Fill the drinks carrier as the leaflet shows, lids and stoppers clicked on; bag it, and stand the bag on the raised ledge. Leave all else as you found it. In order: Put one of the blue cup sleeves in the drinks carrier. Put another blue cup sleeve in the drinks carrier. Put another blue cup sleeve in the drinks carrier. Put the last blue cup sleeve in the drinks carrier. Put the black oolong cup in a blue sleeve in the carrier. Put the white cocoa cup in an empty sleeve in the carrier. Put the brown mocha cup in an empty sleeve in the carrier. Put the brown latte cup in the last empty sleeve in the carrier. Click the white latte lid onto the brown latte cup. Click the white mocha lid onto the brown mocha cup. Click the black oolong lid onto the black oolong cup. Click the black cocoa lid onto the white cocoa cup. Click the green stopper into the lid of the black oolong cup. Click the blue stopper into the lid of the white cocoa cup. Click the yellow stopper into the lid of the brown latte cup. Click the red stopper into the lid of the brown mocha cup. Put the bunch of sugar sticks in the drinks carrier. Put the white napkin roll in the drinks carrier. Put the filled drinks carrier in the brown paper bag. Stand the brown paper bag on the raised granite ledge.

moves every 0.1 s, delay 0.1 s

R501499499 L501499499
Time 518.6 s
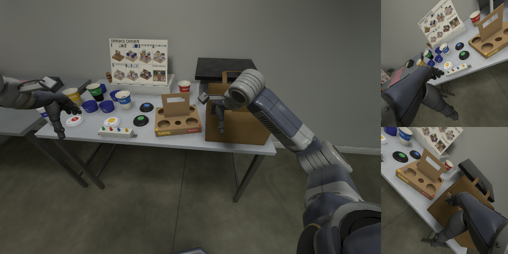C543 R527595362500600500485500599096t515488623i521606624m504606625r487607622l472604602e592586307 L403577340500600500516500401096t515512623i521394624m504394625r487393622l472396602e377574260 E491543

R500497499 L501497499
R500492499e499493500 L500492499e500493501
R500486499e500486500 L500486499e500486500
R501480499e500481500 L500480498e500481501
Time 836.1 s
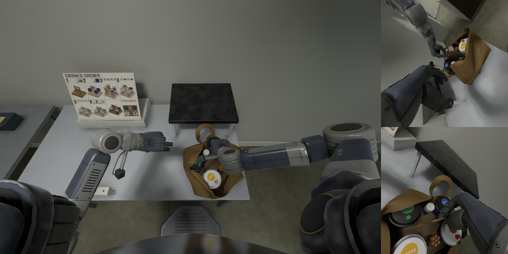C556 R530668325500600502496498600000t501546621i522544622m507557627r490543556l478542551e602583295 L467642323500590543400500501046t515484624i524423626m506423625r490460566l479461560e410621239 E500556

hold
hold
hold
hold
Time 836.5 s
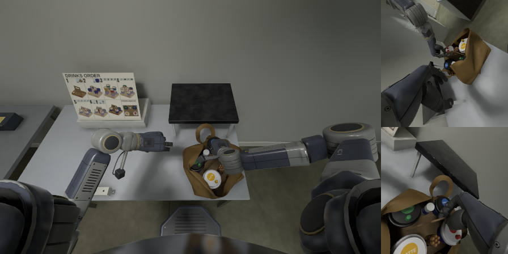C556 R530668325500600502496498600000t501546621i523544622m507557627r490543556l478542551e602583295 L467642323500590543400500501046t515484624i524423626m506423625r490460566l479461560e410621239 E500556

hold
hold
hold
hold
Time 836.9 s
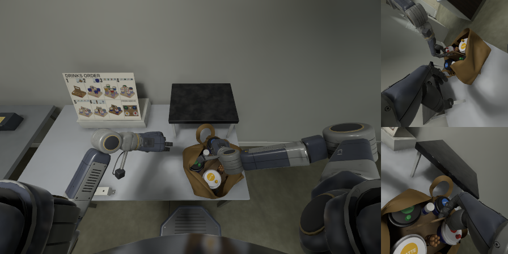C556 R530668325500600502496498600000t501546621i523544622m507557627r490543556l478542551e602583294 L467642323500590543400500501046t515484624i524423626m506423625r490460566l479461560e410621239 E500556

hold
hold
hold
hold
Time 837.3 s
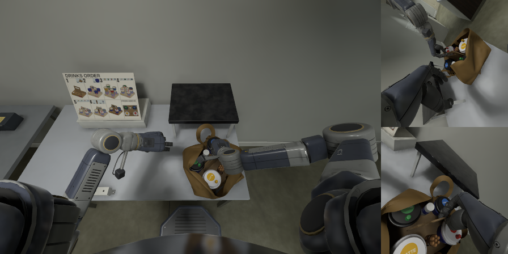C556 R530668325500600502496498600000t501546621i523544622m507557627r490543556l478542551e602583294 L467642323500590543400500501046t515484624i524423626m506423625r490460566l479461560e410621239 E500556

hold
hold
hold
hold
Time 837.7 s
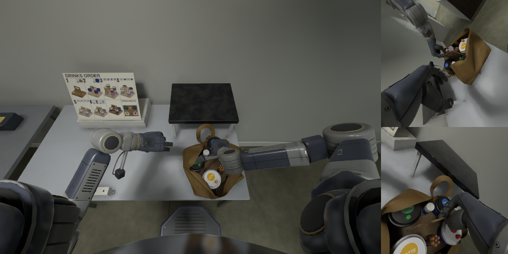C556 R530668325500600502496498600000t501546621i523544622m507557627r490543556l478542551e602583294 L467642323500590543400500501046t515484624i524423626m506423625r490460566l479461560e411621239 E500556

hold
hold
hold
hold
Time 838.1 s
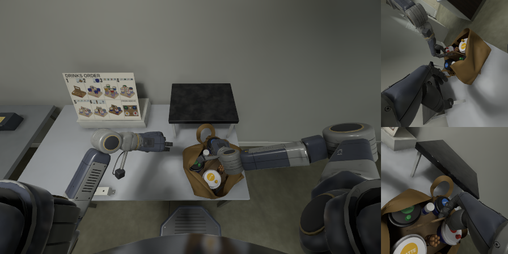C556 R530668325500600502496498600000t501546621i523544622m507557627r490543556l478542551e602583294 L467642323500590543400500501046t515484624i524423626m506423625r490460566l479461560e411621239 E500556

hold
hold
hold
hold
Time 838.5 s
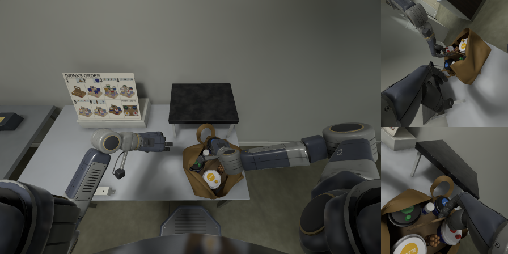C556 R530668325500600502496498600000t501546621i523544622m507557627r490543556l478542551e602583294 L467642323500590543400500501046t515484624i524423626m506423625r490460566l479461560e411621239 E500556

hold
hold
hold
hold
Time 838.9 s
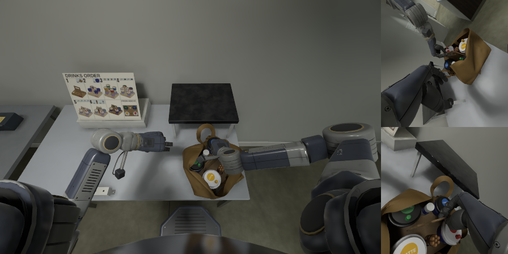C556 R530668325500600502496498600000t501546621i523544622m507557627r490543556l478542551e602583294 L467642323500590543400500501046t515484624i524423626m506423625r490460566l479461560e411621239 E500556

hold
hold
hold
hold
R498502497t512523490i497493496m498483491 Lt500495500i500505500m500505500
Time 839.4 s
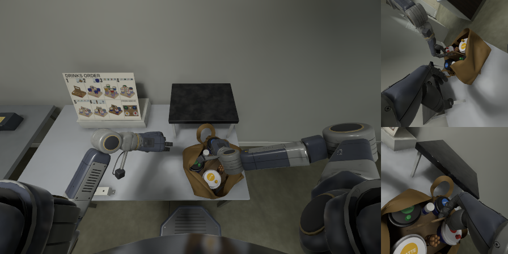C556 R530668325500600502496498600000t501546621i523544622m507557627r490543556l478542551e602583294 L467642323500590543400500501046t515484624i524423626m506423625r490460566l479461560e411621239 E500556

R498498499t503506498i499498499m500496498
R499498499t501499500i501501500m502500500 Lt500497500i499502500m500501500
Rt503499500i502503500m504502499 L503500498500501500500t500491499i499504499m500503499r500500498l500499498
R500498498t502498500i501504500m501503500 L515501495498507501500t500499500i500502500m500501500r499500500l500500499
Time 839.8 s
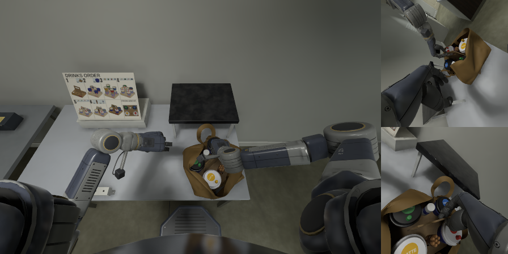C556 R530668325500600501495499600000t499543621i522545622m506558627r490543556l478542551e603583294 L467642323500590543400500501038t515479624i524427625m506426625r490460566l479461560e411621239 E500556

Rt504495501i501506501m500505500r500500501l500499501 L527503493496513502500t500494499i500504499m500504499r500500499l500500499
Rt510484502i502517502m500510499r500498503l501498503 L532504493496515502500t500503500i500498500m500500501r500500501l500500501
R500498500t512480502i501519502m500512498r500499503l501498506 L532505494496515501500
R500489500t509485502i500518502r500498506l500499503 L532505493496515501500t500504501
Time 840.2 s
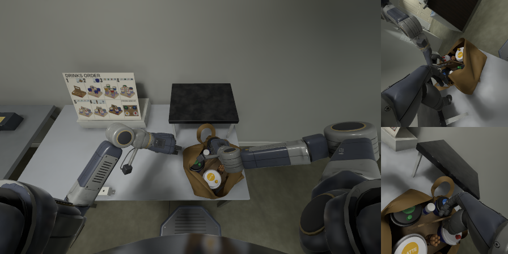C556 R530667325499600500495500600015t507532623i524558624m506567626r490542558l478541553e603582295 L479644320506592538402498520032t515476624i523429625m506429625r490460565l479461559e411622249 E500556

R501479499500499500500t505493501r500499504l500500502e503485503 L533504492496516502500
R503477501500495501500i500505501m500501500r500500503l500500502e509476501 L533503492496516502500
R505481503499491503500t502500500r500500502e513472497 L533503492496515501500
R506489505498487504500r500500502e515471494 L533504492496515501500
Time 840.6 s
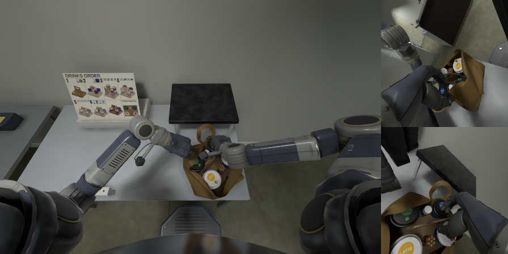C556 R531660326498600500490500600036t514521624i524571625m506573625r490541563l478540557e605576295 L494646317511595529410497543036t515479624i523428625m506428626r490460566l479461559e413620265 E500556

R507496506498485504500r500500502l500500502e513472494 L533504493496516502500
R508499507498484504500r500500502e509472496 L533504493496516501500
R508499507498484505500l501500501e506473497 L533505493496515501500
R507499506498484505500l501499501e502474500 L531509497496512501500
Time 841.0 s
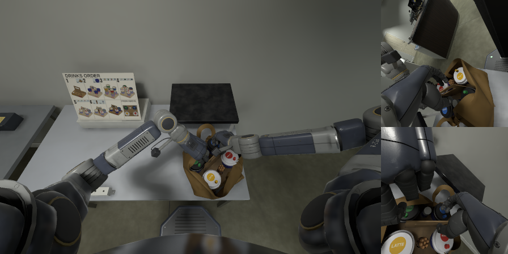C556 R533658329493600496467502594036t515521624i524572626m506573625r490541566l478540559e610564293 L508648314514597519423498563036t515479625i523428625m506428626r490460566l479461559e419615282 E500556

R507499506498484505500e497475504 L527513503497509501500
R507498506499483505500 L521517508499505500500
R506498507499484505500 L515518510
R506498507498484505500 L507511506
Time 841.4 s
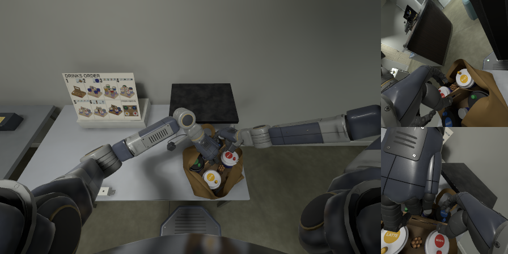C556 R537657332487599491444501583036t515521624i524572626m506573625r490541566l479539560e609553293 L520655316514598514431500572036t515479625i523428625m506428626r490460566l479461559e429611293 E500556

R505498506498485504500 L501503501
R502499502499491502500
R500500499
hold
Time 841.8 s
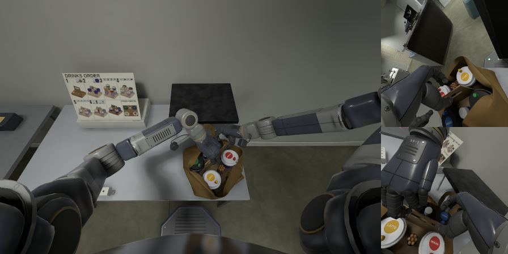C556 R539657334485598486431499572036t515521624i524572626m506573625r490541566l479539560e606547297 L521657317515598514430500572036t515479625i523428625m506428626r490460566l479461559e432611294 E500556

R500499499500500500500 L499500499
L499500499
hold
hold
hold
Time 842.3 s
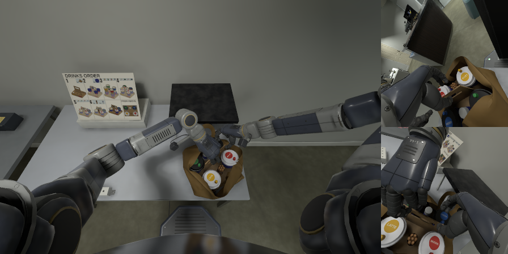C556 R539657334485598486431499572036t515521624i524572626m506573625r490541566l479539560e605546297 L521657317515598514430500572036t515479625i523428625m506428626r490460566l479461559e431612294 E500556

L499499499
L498499499
hold
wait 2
R502509497 L502509498500501500500
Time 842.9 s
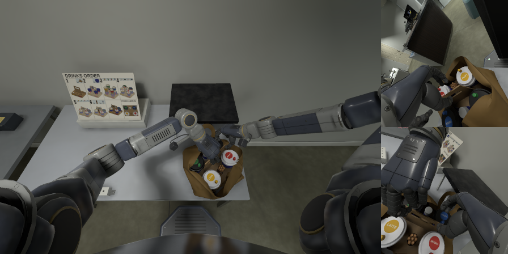C556 R539657334485598486431499572036t515521624i524572626m506573625r490541566l479539560e606546297 L521657317515598514430500572036t515479625i523428625m506428626r490460566l479461559e431612294 E500556

R504518496500501500500 L504518498
R504521496 L504521498500501500500
R503520498 L502520498
R500519498 L500519498
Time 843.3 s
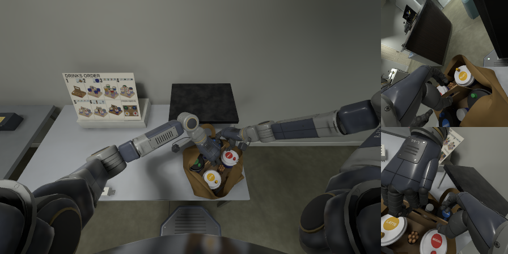C556 R541663333484598486431499573036t515521624i524572626m506573625r490541566l479539560e607553296 L522663317515598514431500573036t515479625i523428625m506428626r490460566l479461559e433613293 E500556

R498517498 L499517499
R498510499 L498510499
hold
hold
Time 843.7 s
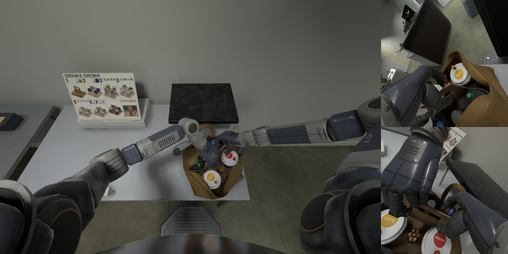C556 R541671333484598486431500573036t515521624i524572626m506573625r490541566l479539560e607560296 L523670316515598514432500573036t515479625i523428625m506428626r490460566l479461559e435615291 E500556

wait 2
R500499499
R500499500
hold
R499499499
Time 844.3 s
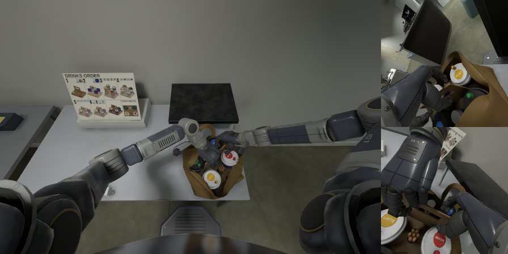C556 R541670333484598486431499573036t515521624i524572626m506573625r490541566l479539560e607560296 L523670316515598514432500573036t515479625i523428625m506428626r490460566l479461559e435615291 E500556

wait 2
Rt500504501i500494500m500495500 Lt500494500i500504501m500506500
hold
Rt500504500i500494500m500495500 Lt500494500i500505500m500506500
Rt500505500i500494500m500495500 Lt500495500i500507500m500506500
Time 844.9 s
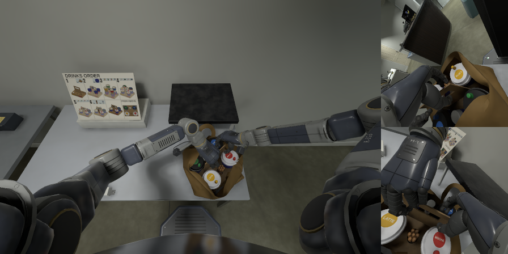C556 R541670334485598486431500573029t515524625i524567626m506569625r490541566l479539560e607560296 L523670316515598514432500573028t515475625i523430626m506433626r490460566l479461559e435615291 E500556

Rt500505500i500494500m500495500 Lt500496500i500507500m500506500
Rt500505500i500494500m500495500 Lt500496500i500506500m500506500
Rt500505500i500494500m500495500 Lt500496500i500507500m500506500
Rt500505500i500494500m500495500 Lt499495500i500507500m500506500
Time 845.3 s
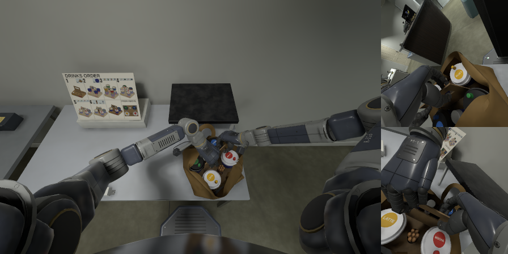C556 R541670333484598486431500573017t515530625i524560626m506563625r490541566l479539560e607560296 L523670316515598514432500573015t516469625i523438626m506440626r490460566l479461559e435615291 E500556

Rt500505500i500494500m500495500 Lt499495500i500507500m500506500
Rt500505500i500494500m500495500 Lt500495500i500507499m500506499
Rt500505500i499498499m500494500 Lt500495500i500503499m500501499
Rt500505500i499499499m500494500 Lt500495500
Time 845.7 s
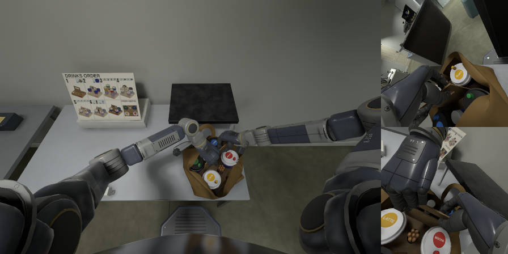C556 R541670334484598486431499573005t515536625i525555627m506557626r490541566l479539560e607560296 L523670316515598514432500573003t515463625i524446626m506446627r490460566l479461559e435615291 E500556

Rt500506500i499499499m500499500 Lt501493497i499506498m500506497
Rt501515494i498488496m499493496r500500499l500500499 Lt503479490i497514494m499514493r500499498l500500498
R500498498t504529486i496481493m498487492r500500497l500500497 L499498499501501500500t505467482i494521491m498520489r500500497l501500497
R500495497499502499500t506539477i493476489m498481488l501500497 L498494500501502500500t505464479i493522489m498521487r500500497
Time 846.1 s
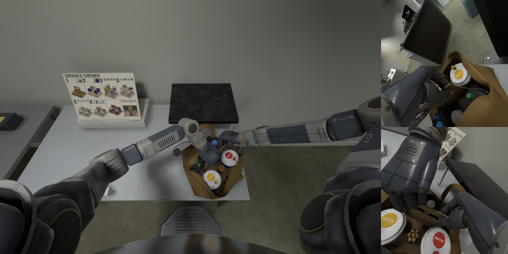C556 R541670334484598486431499573000t515539625i524553626m506554626r490541566l479539560e607560296 L523670316515598514432500573000t515460624i525447626m506446626r490460565l479461559e435615291 E500556

R501491498t506538478m500482489r500500497 L498490500501502499500i493521490m498520488r500500497l501499497
R501489499500502500500i496475488r500500497l501501497 L498488499500502499500t505463479r500500497e498494506
R500489497501504500500i494477489m499484490r500500497 L497488500500504500500r500500497l500500498
R501490496500506500500r500500497l500500498 L497489501501506500500r500500497l500500498
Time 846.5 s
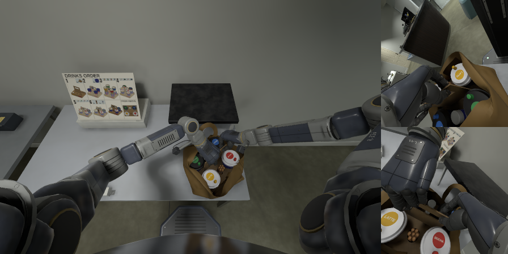C556 R541668333484598485434500575000t515539624i524552626m506552625r490541562l479539556e608557295 L522668316516598514434500575000t515460624i523448626m507447626r490460561l479460555e434613292 E500556

R501490495500507500500r500500497l500500498 L497490501501507500500
R501490495500507500500 L497491502500508500500r500499497l500499498
R501490495500508500500r500501498l500501498 L496489502500508500500
R500490496500508500500 L496489502500508500500
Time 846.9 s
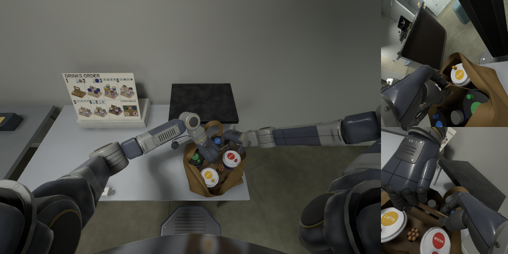C556 R542664332483598488442500581000t516539624i524552626m507552625r491540559l479540553e611557291 L522665317517598512442500582000t515460624i523448626m507447626r490460558l479460553e435611296 E500556

R500490495500507499500 L496490502500508500500r499499499l500499499
R501490495500507499500t504538478r499501499l500501499 L497491502501508500500
R500492496500506500500 L497492501501506500500
Lr500498499
